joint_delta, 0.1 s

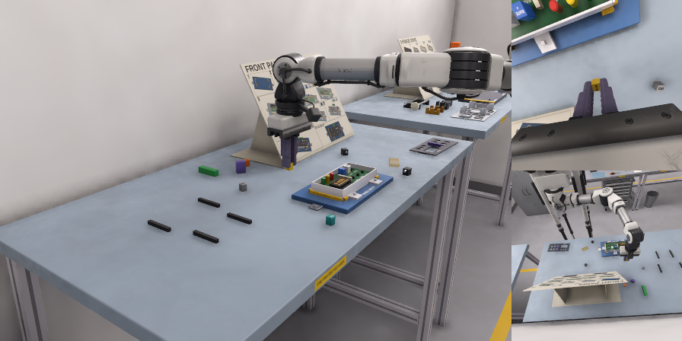R joints -81 98 96 72 79 88 14, 679 437 55, 0 -2 -100, 8 100 -2, 13. Torso joints 610. Base. Camera 96 1350 416, 57 -75 -34, -80 -60 0

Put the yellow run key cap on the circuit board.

R454522481581489507290487 B500500500
